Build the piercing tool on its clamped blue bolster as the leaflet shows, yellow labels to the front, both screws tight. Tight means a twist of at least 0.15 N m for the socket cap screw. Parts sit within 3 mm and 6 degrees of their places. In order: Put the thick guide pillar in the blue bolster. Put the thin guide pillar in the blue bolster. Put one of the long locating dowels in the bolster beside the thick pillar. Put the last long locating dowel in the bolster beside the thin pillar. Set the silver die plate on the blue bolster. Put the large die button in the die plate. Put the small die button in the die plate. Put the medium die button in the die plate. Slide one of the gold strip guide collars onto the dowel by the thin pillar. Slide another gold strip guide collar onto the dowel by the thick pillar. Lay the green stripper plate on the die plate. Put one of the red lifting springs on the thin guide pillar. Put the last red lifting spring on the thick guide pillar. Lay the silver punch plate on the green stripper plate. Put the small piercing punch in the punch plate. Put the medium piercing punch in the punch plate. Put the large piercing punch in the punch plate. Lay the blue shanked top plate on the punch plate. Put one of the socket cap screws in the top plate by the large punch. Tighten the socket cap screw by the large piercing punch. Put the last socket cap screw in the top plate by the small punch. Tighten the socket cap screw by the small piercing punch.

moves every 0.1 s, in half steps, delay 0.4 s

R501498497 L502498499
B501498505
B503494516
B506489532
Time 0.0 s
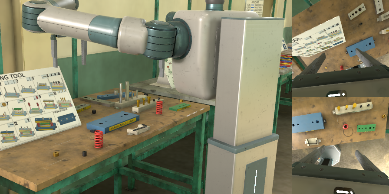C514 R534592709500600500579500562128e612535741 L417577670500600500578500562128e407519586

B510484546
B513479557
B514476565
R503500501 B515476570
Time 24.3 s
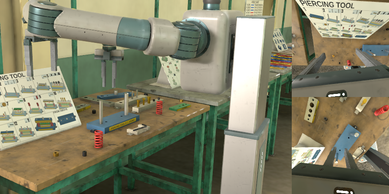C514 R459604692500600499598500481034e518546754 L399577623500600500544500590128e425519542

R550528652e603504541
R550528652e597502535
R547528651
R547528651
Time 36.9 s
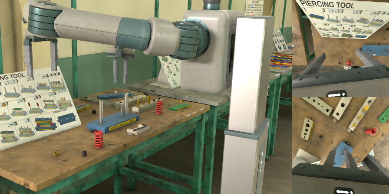C514 R470605721501600498598499481034e540545767 L399577623500600500544500590128e425519542

R532548648
R537546645
R543546640
R548542633
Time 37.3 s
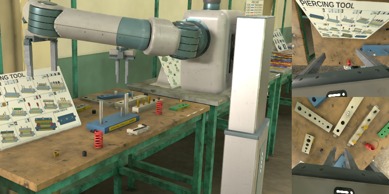C514 R472611746501600499598499481034e551545771 L399577623500600500544500590128e425519542

R544536610503500501500
R537528584
R525516557
R517508534
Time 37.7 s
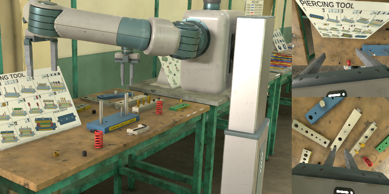C514 R477619769501600499598499481034e561547774 L399577623500600500544500590128e425519542

hold
R505500506
hold
hold
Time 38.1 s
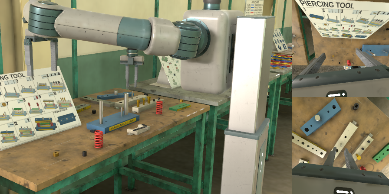C514 R483624782500600499598500481034e567549775 L399577623500600500544500590128e425519542

R501498497
hold
hold
hold
hold
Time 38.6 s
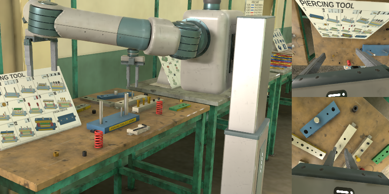C514 R483624784500600500598500481034e568549775 L399577623500600500544500590128e425519542

R500496496
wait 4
R501508497
R501522497
R503540496e489512497
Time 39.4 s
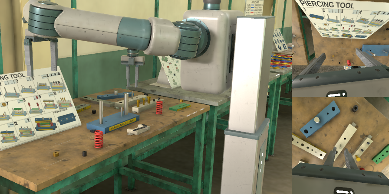C514 R483624784500600500598500481034e568549775 L399577623500600500544500590128e425519542

R501552497
R501554497
R501548497
R504534498
R502520499
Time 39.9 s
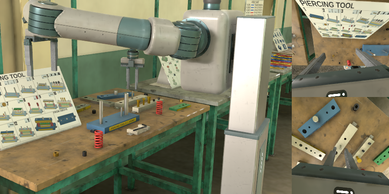C514 R483628783500600500598500481034e568550774 L399577623500600500544500590128e425519542

R502510499
R501504497
hold
hold
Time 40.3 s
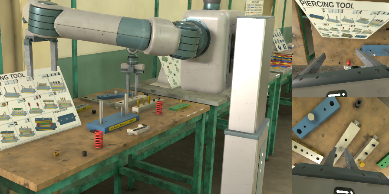C514 R483636783500600499598500481034e567553774 L399577623500600500544500590128e425519542

hold
R501496497500500500466
hold
hold
R502498499
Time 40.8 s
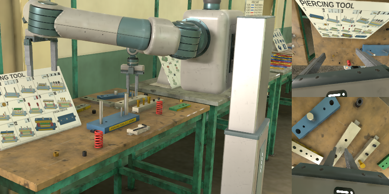C514 R483637783500600500598500481034e567553774 L399577623500600500544500590128e425519542

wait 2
R502490499
R502476499
R501456497
R501436497
R494420485
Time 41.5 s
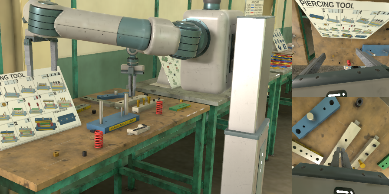C514 R483637783500600499598500481008e567553774 L399577623500600500544500590128e425519542

R484410465
R469418432
R452436399
R443462372
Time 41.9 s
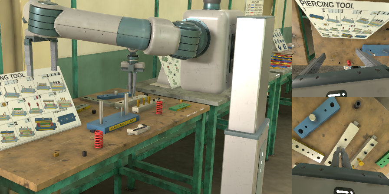C514 R483632783500600500598500481008e567551774 L399577623500600500544500590128e425519542

R440484358e423504481
R442500350e418510477
R448508347500500500500e414514473
R451512345e412516469
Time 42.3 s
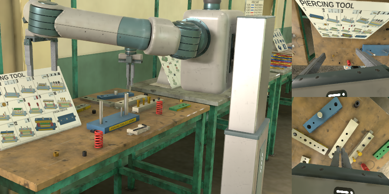C514 R479619775500600500598500481008e564547774 L399577623500600500544500590128e425519542

R456514345
R460516345
R464516343
R468518343
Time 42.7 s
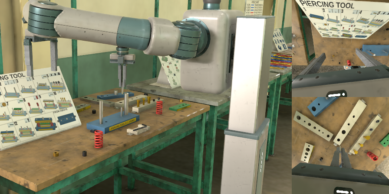C514 R469618752501600500598500481008e552548771 L399577623500600500544500590128e425519542

R474516340
R478516340
R482516340
R488518342500498500500
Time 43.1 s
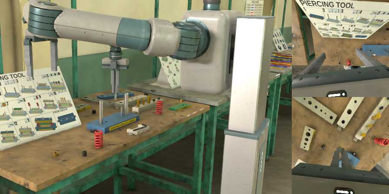C514 R462621728501600500598500481008e538551765 L399577623500600500544500590128e425520543

R493516344
R497514360
R501510385
R502508418
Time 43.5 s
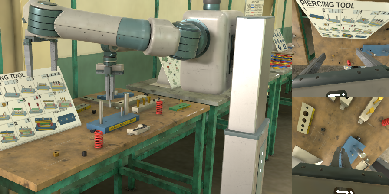C514 R458624703501600500598500481008e524556756 L399577623500600500544500590128e425520542

R502504447
R503502471
hold
hold
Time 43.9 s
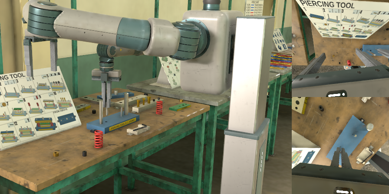C514 R456627680501600501598499482008e511559744 L399577623500600500544500590128e425520542

R502498499
hold
hold
hold
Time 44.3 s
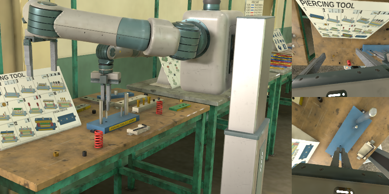C514 R456628673501600501598499482008e507561740 L399577623500600500544500590128e425520542

hold
R504498503
hold
hold
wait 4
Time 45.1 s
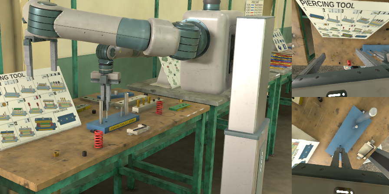C514 R456628673501600500598500482008e507561740 L399577623500600500544500590128e425520542

hold
R503508501498502501500
R504518498496502502500
R504524498
R502526499
R503528501
R503532501
R503528501
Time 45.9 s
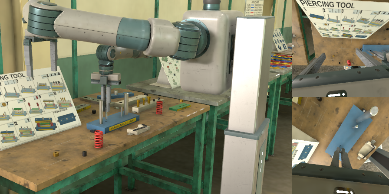C514 R457629673500600499598500481008e508562741 L399577623500600500544500590128e425520542

R503522501
hold
R503506501
hold
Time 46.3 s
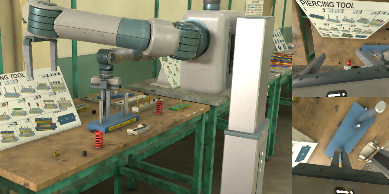C514 R457634673500600499598500481008e509565741 L399577623500600500544500590128e425520542

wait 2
R503500501500500500540
R503500501500500500540
R503500501500500500540
R502498499500500500534
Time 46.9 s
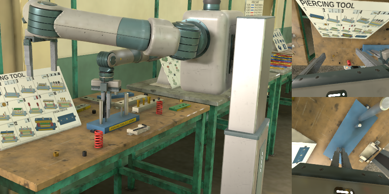C514 R457637673500600499598500481008e509566740 L399577623500600500544500590128e425520542

hold
hold
R502498504
R499498516
